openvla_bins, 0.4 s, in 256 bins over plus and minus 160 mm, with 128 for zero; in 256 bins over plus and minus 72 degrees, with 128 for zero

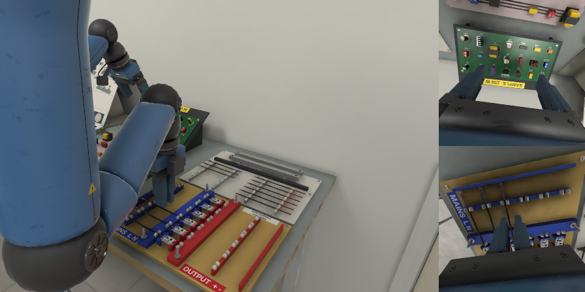R -125 119 648, -5 91 40, 54 -31 78, 13. L -267 -164 941, 22 64 74, -82 -29 49, 94. Base. Camera 1223, 5 -92 -40

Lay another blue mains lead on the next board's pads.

159 99 172 128 128 128 36 128 128 128 128 128 128 255 128 128 128
